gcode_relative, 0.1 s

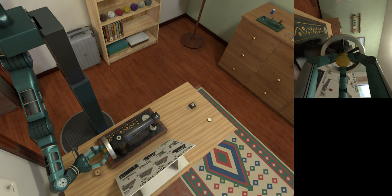R -31 500 200, -100 4 0, 2 59 81, 30, tips 0 -24 151, 20 11 151, -20 12 152. Base. Camera -30 830 1113, -35 -42 -84, -79 61 3

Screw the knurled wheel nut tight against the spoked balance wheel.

G91 G1 X-0.1 Y0.4 Z0.3 A0.9 B0.0 C0.0 S16.8
M100 (thumb) 0.0 -9.0 4.0
M100 (index) 11.0 6.0 6.0
M100 (middle) -12.0 7.0 7.0
